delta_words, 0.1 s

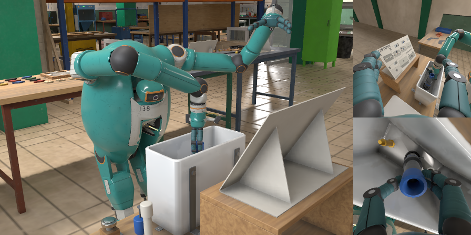R 74 515 1292, 1 100 -1, -16 0 -99, 38, tips 0 -27 145, 12 27 146, -12 29 146. L 360 88 1464, -30 24 -92, -95 -1 31, 126, tips 0 75 145, 12 -74 147, -12 -74 147. Base. Camera 774, 0 29 96, 100 2 0

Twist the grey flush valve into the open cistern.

R down 3 near 1 cw 24 close 15t500536483i500470489m500469489 L right 0 tipaway 0 B500500500
